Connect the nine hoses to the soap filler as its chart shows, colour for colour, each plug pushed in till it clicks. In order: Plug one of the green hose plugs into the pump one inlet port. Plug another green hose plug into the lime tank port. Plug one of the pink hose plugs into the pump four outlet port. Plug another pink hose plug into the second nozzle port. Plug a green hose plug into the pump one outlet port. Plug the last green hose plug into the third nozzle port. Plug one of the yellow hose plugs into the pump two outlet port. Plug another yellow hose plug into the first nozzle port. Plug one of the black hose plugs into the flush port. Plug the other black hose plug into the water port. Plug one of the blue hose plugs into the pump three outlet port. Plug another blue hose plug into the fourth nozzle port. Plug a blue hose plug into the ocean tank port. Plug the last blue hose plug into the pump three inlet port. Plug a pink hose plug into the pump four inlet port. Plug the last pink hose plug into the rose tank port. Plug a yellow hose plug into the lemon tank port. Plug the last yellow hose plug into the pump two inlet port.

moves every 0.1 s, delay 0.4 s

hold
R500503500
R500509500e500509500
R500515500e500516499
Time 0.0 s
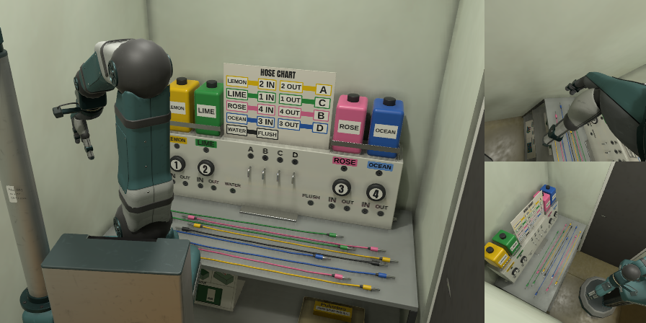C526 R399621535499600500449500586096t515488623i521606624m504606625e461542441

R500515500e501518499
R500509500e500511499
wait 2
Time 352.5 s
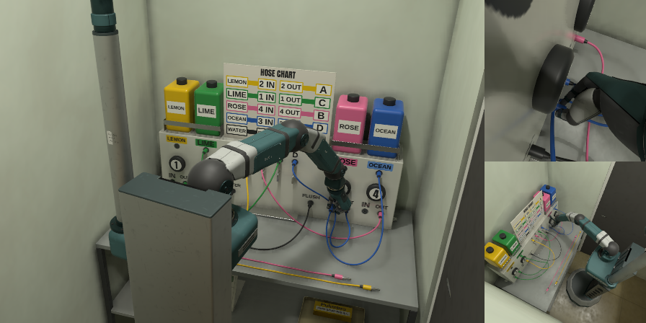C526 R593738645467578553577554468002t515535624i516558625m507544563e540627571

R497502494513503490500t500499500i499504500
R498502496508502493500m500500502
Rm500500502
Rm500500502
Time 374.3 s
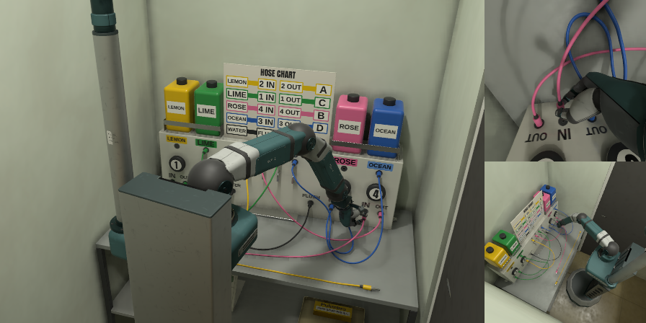C526 R621738630583530547462592508001t515536624i516560626m507545562e545628566

hold
hold
R500500500501500499500
hold
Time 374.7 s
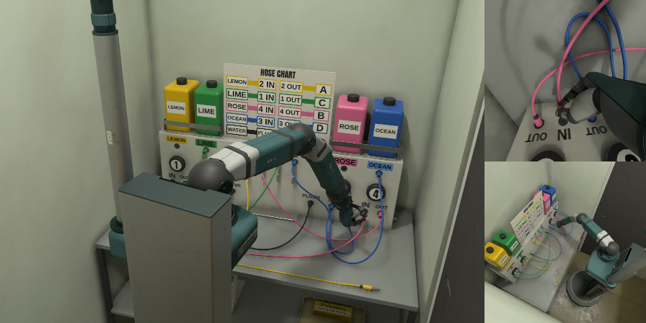C526 R621738630583530547462592508001t514536624i516560626m507545562e545628566

R501500503501500499500
R503500505
R503500506500499499500t504532485i506468484
R502499505t504525490i505474489m500500499
R502499505t503518494i503482493
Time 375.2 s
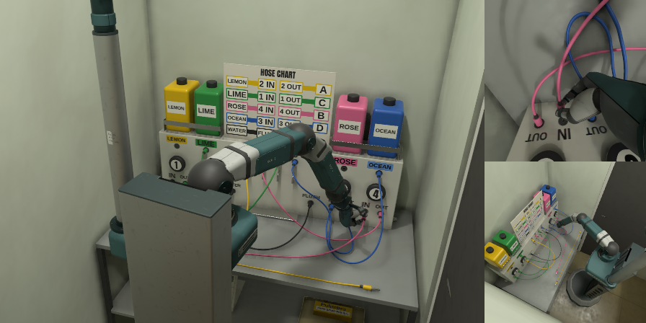C526 R621738630583529547463592509001t514536624i516560626m507545562e545629566

R502499504t503519493i504480492
Rt503523491i504477490
Rt504526489i504474488m500500501
Rt503519493i501480492
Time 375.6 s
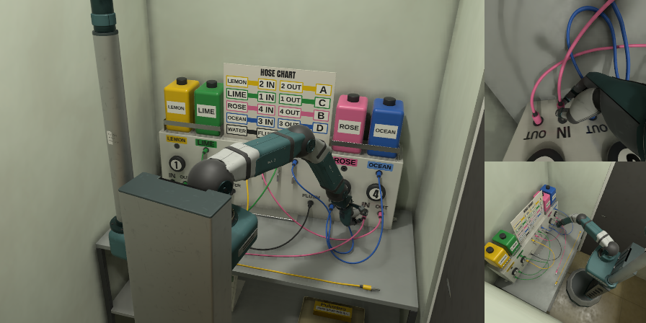C526 R621738633583529548463593508002t514536624i515560626m507545562e545630567

Rt503521492i500479491
Rt503518494i501482493
hold
hold
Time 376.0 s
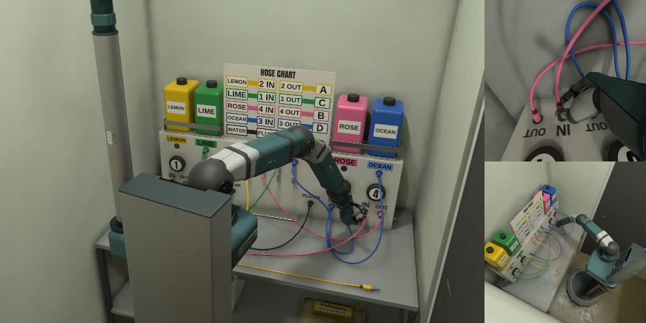C526 R622738633583528548463593509002t514536624i518560626m506545562e545630567

R501501500
R502502501
R502502501500500500500
R501501502t503521493i502480492
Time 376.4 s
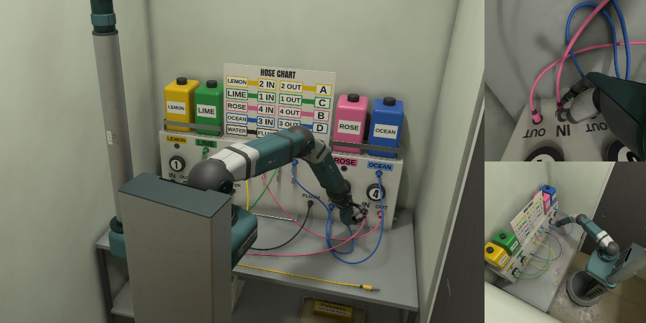C526 R622738633583528548463593509002t514535625i518560626m506545562e545631567

R502500504t503524491i502476490
R503500504t503527489i502473488
R503500503t503530486i502470485
Rt504533484i503467483
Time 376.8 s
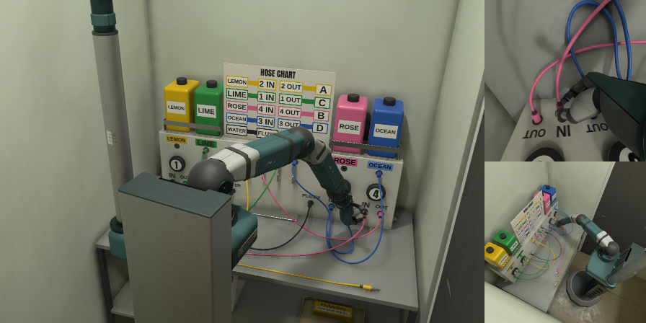C526 R622738634583529548463593508002t515535625i518560626m506545562e545631567

R502500502t505535482i505465481
hold
hold
hold
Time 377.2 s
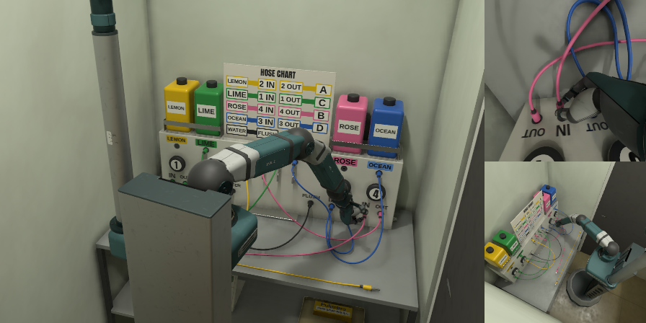C526 R622738634583529548463593508001t515536624i516560626m506545562e544632567

R503499503t505540478i508460477
R503498504t506541476i509459475
R504498506
R504498508t506541476
R505498509501499499500
R504498507
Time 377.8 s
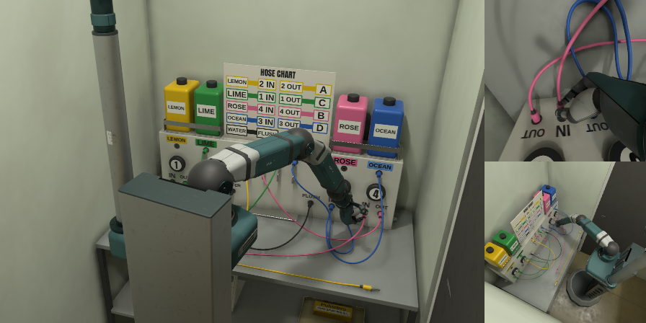C526 R622739635583529548463592508001t515537624i516560626m506545562e544632567

R505498509
R505498510
R506497511
R508498511501500499500
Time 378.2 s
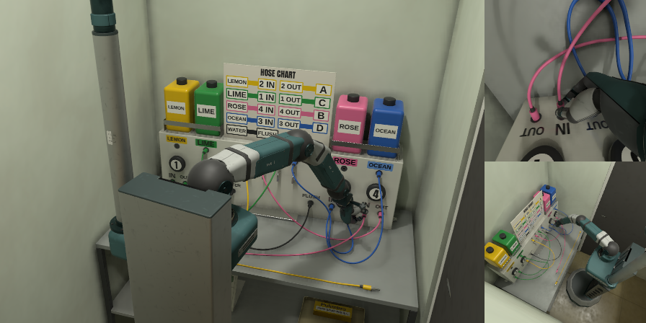C526 R622738636582529549463593508000t515537624i516560626m506545562e544634567

R508497512
R507497514
R507498514501500499500
R506499509
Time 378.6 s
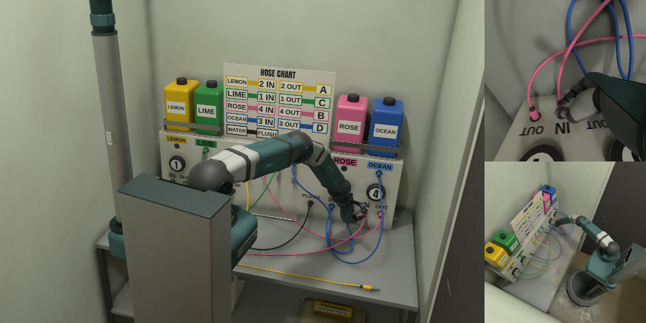C526 R623738637582530549462592507000t517537624i516560626m506545562e544635567

hold
hold
hold
hold
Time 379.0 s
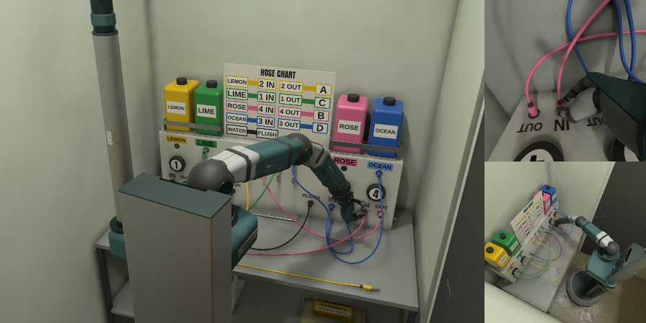C526 R623738639582530550462592506000t517537624i516561626m506545562e543637568

hold
hold
hold
hold
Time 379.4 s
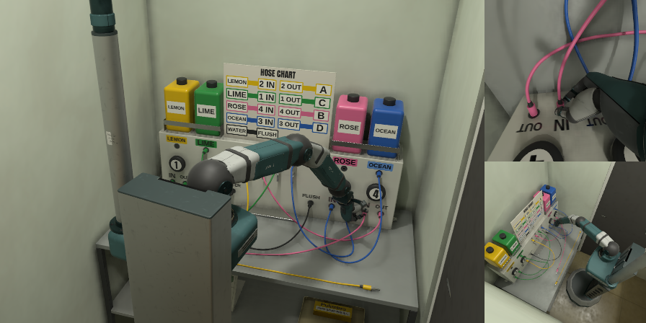C526 R623738639582530550462592506000t517537624i516561626m506545562e543637568

hold
hold
R504499502t504540477
R503499499502502499500t503533483i507465481m500500502
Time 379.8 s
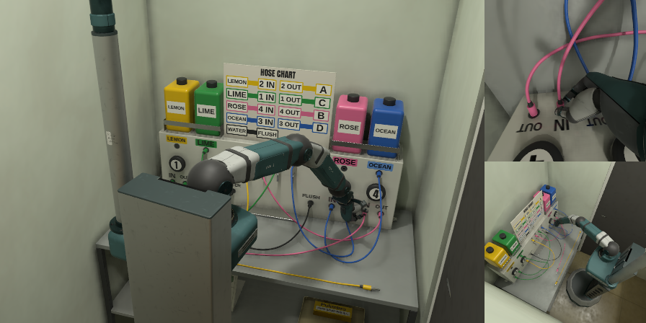C526 R623738639582530550462592506000t517537624i516561626m506545562e543637568

R502499498t500512494i502484493m500498504
R501498498501501500500t499493500i500503499m500499509
R499495495497497499500t499489500i499507499m500499510
R496492490494494499500t500488501i500507500m500501509
R496490485493495500500t500492501i500506500
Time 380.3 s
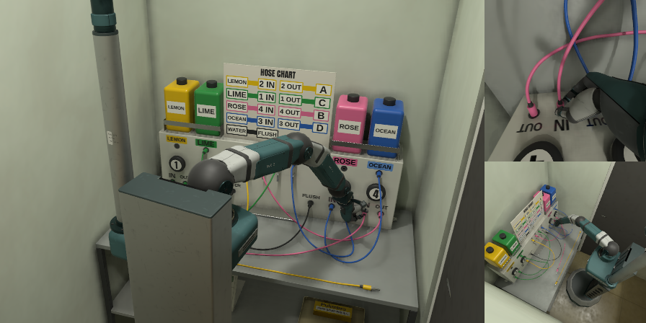C526 R623738639582529549463593507001t516536624i515561626m506544564e544636568

R497490484495497501500t500498500m499501504
R499492490i500499500
R500497496m500500499
R500500500500500500500
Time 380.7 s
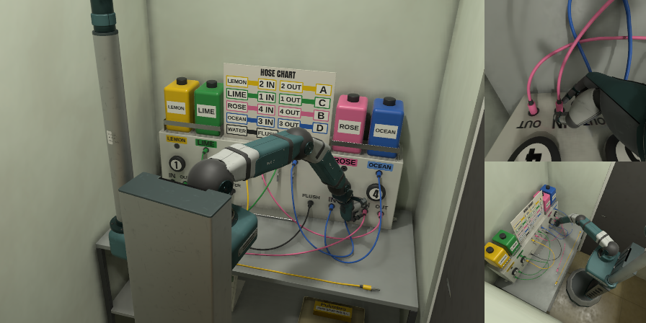C526 R622736636579532552463593499016t515525624i515569625m506544575e544630568

hold
R499498499t500504500i500496500
R496491491498501502500i500496500
R493482481497502504500t500504500i500495500
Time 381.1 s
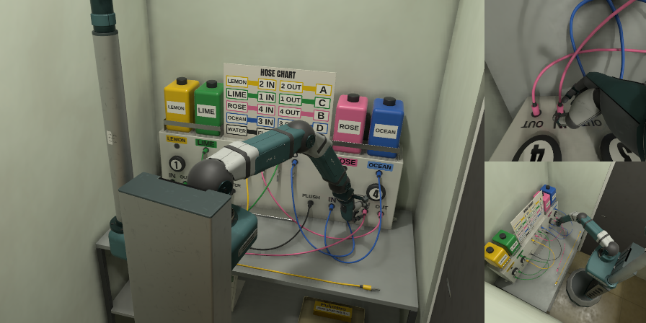C526 R621734634578534552463593496015t515526624i515568625m506544575e545626567

R489474472497505506500t500504500i500495500
R486469467498508508500i500495500
R482463462499512510500t499503500i500495500
R478460459500516511500t500503500i501495500
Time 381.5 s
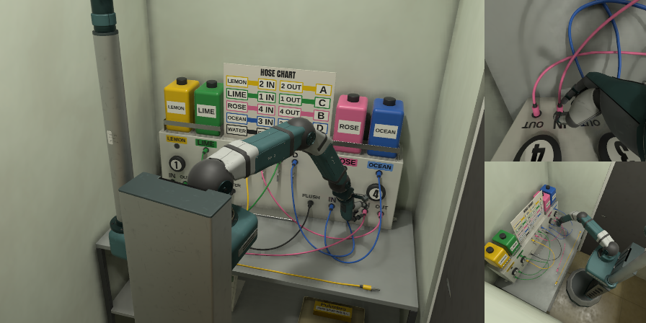C526 R620731630578537551460592495010t515529624i516564625m506544575e545620566

R474459457501520512500t500504500
R470461458503523512500t500504500i500497500
R464465463504526512500t500500501i500499500
R458471468506527511500t501506498i501493497m500500499
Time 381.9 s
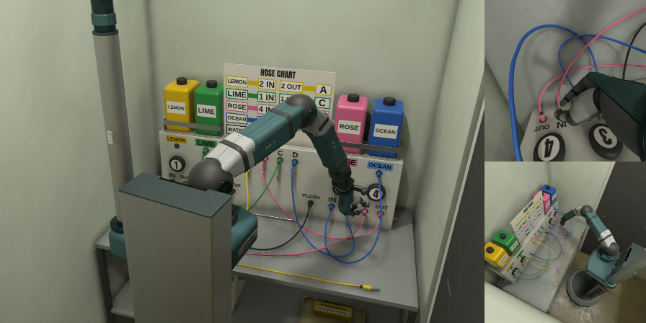C526 R613717615580547537449586500003t515533624i516559626m506544575e542599560

R450480478508527510500t500502500i500499500
R444490487509527509500t500506498i500495498
R439500497511525509500t500509497i501492497m500500497
R437508505512522508500t500499501i500503501m500500501
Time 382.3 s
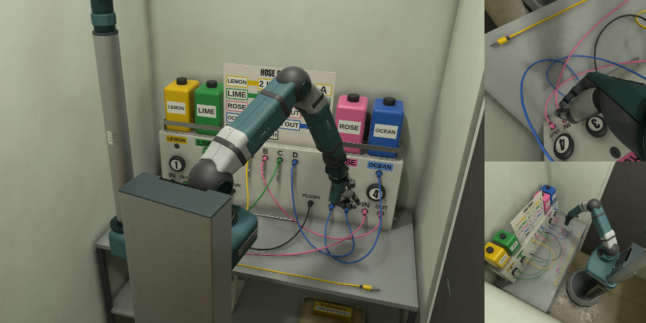C526 R598703598580558513440576525000t515536624i516555625m506544574e534579552

R437514512512519507500m500500501
R438518516512517508500
R438520518512515508500t500499500
R438522519512514509500
